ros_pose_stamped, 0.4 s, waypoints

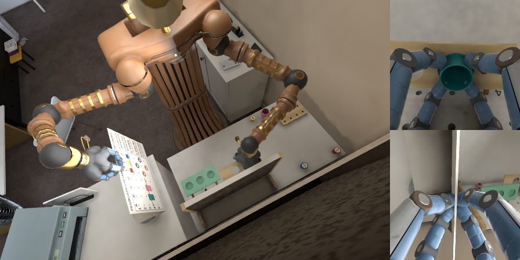R 440 -496 1351, 1 21 -98, 75 65 15, 3, tips 0 -10 178, 12 0 178, 0 12 178, -11 0 178. L 647 59 961, 4 0 -100, -67 75 -3, 44, tips 0 33 179, 31 1 178, -1 -30 177, -32 1 179. Base. Camera 854 -187 2141, -43 7 -90, 48 86 -17
right_pose: {position: {x: 0.4399, y: -0.4962, z: 1.3508}, orientation: {x: -0.407, y: -0.907, z: -0.100, w: 0.040}}
right_gripper: {position: 0.0025}
right_thumb: {thumb_x: 0.0000, thumb_y: -0.0105, thumb_z: 0.1785}
right_index: {index_x: 0.0124, index_y: 0.0002, index_z: 0.1783}
right_middle: {middle_x: 0.0003, middle_y: 0.0117, middle_z: 0.1785}
right_ring: {ring_x: -0.0109, ring_y: -0.0004, ring_z: 0.1779}
left_pose: {position: {x: 0.6465, y: 0.0587, z: 0.9610}, orientation: {x: -0.356, y: 0.934, z: -0.008, w: 0.021}}
left_gripper: {position: 0.0438}
left_thumb: {thumb_x: 0.0000, thumb_y: 0.0334, thumb_z: 0.1793}
left_index: {index_x: 0.0310, index_y: 0.0006, index_z: 0.1778}
left_middle: {middle_x: -0.0006, middle_y: -0.0300, middle_z: 0.1774}
left_ring: {ring_x: -0.0323, ring_y: 0.0005, ring_z: 0.1788}
base: {forward: 0.0000, left: 0.0000, turn_left: 0.000}

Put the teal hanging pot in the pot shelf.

right_pose: {position: {x: 0.4397, y: -0.4962, z: 1.3516}, orientation: {x: -0.407, y: -0.907, z: -0.100, w: 0.039}}
right_gripper: {position: 0.0000}
right_thumb: {thumb_x: 0.0020, thumb_y: 0.0065, thumb_z: 0.1676}
right_index: {index_x: -0.0076, index_y: -0.0110, index_z: 0.1653}
right_middle: {middle_x: -0.0106, middle_y: -0.0074, middle_z: 0.1657}
right_ring: {ring_x: 0.0091, ring_y: 0.0066, ring_z: 0.1649}
left_pose: {position: {x: 0.6465, y: 0.0588, z: 0.9604}, orientation: {x: -0.356, y: 0.934, z: -0.009, w: 0.021}}
left_gripper: {position: 0.0484}
left_thumb: {thumb_x: 0.0000, thumb_y: 0.0363, thumb_z: 0.1792}
left_index: {index_x: 0.0339, index_y: 0.0006, index_z: 0.1779}
left_middle: {middle_x: -0.0006, middle_y: -0.0329, middle_z: 0.1775}
left_ring: {ring_x: -0.0353, ring_y: 0.0004, ring_z: 0.1790}
base: {forward: 0.0000, left: -0.0001, turn_left: 0.000}
